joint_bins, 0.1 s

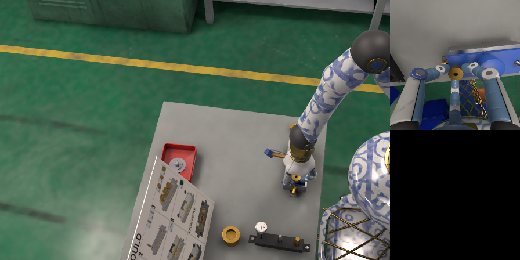R joints 6 30 17 134 -27 19 160, 378 49 71, 0 -1 -100, -59 -80 1, 24, tips 0 -20 146, 19 12 147, -16 9 146. Torso joints 582. Base. Camera 417 793 1558, 17 -50 -85, -98 -19 -9

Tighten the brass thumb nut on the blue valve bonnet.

127 128 127 128 130 128 126 45 128 128 128 130 128 128 127 129 128 128 128 128 128
